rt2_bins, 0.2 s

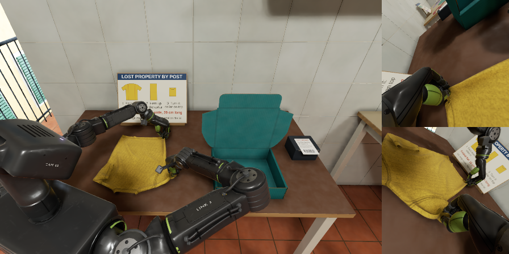R 459 -93 820, 1 1 -100, 62 79 1, 0, tips 18 48 121, 20 61 126, 4 52 123, -12 51 122, -28 53 109. L 681 76 826, 0 -1 -100, -56 83 -1, 0, tips 17 -46 122, 21 -59 127, 3 -50 124, -12 -48 121, -27 -50 109. Base. Camera -100 -420 1572, 74 31 -60, 38 -92 -1

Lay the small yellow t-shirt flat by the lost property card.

0 127 131 140 128 128 142 255 128 128 128 128 128 128 128 128 128 128 128 128 128 128 128 127 129 133 125 126 128 255 128 128 128 128 128 128 128 128 128 128 128 128 128 128 128 128 128 128
